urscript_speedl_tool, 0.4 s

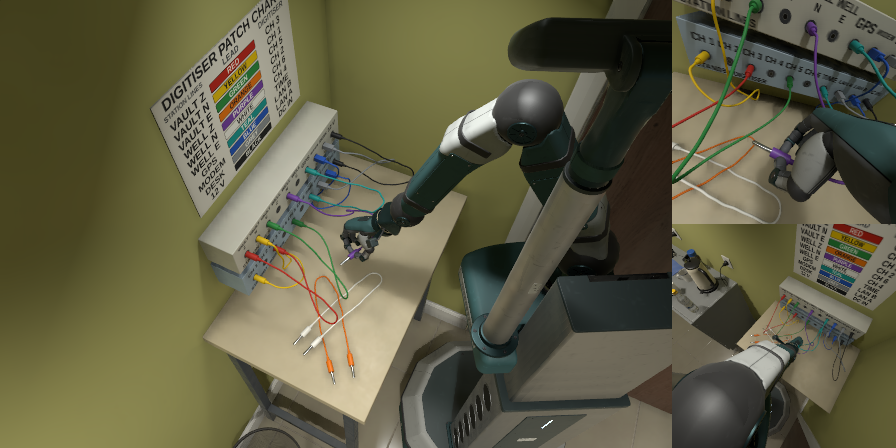R 1 1046 632, -16 94 -31, -64 14 76, 2, tips 18 33 107, 19 55 110, 7 45 63. Base. Camera 2004, -3 82 57, 100 4 0

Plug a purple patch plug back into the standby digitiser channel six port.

speedl(in_tool([0.047, 0.002, -0.109, 0.14, 0.83, 1.51]), a=5)
rq_move(255)
set_thumb([0.000, 0.000, 0.000])
set_index([0.000, 0.000, 0.000])
set_middle([0.000, 0.000, 0.000])
set_base([0.000, 0.000, 0.000])
